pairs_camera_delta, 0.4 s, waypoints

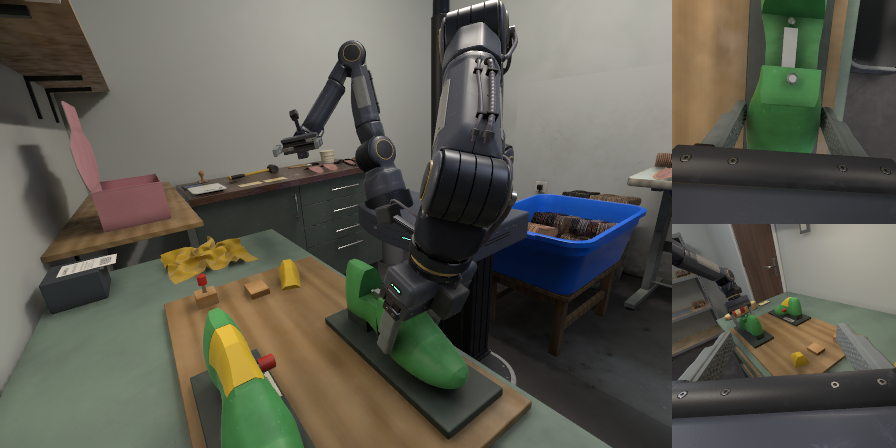R -114 -215 908, -4 38 -92, -98 17 11, 110. L 103 148 444, -11 82 56, 85 -22 49, 78. Base. Camera 356, -9 -95 -31

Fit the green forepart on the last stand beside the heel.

R: position x=+0 y=+0 z=+1 rotation rx=-0.1 ry=+0.0 rz=+0.0 | L: position x=+1 y=+9 z=+3 rotation rx=+0.3 ry=+0.2 rz=-0.1 grip=-10 | base forward=+0 left=+0 turn_left=+0.0
